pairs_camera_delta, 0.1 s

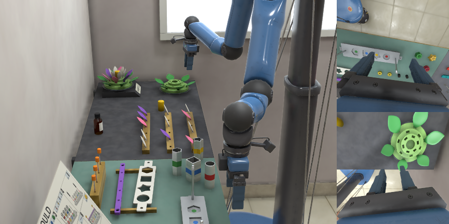R 102 -236 2412, -7 91 40, -22 -41 89, 38. L 176 216 1244, 1 92 40, 2 40 -92, 94. Base. Camera 1729, -1 -92 -40

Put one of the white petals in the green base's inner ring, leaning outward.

R: position x=-17 y=+15 z=-40 rotation rx=-0.1 ry=-19.9 rz=-9.5 | L: position x=+0 y=+1 z=+0
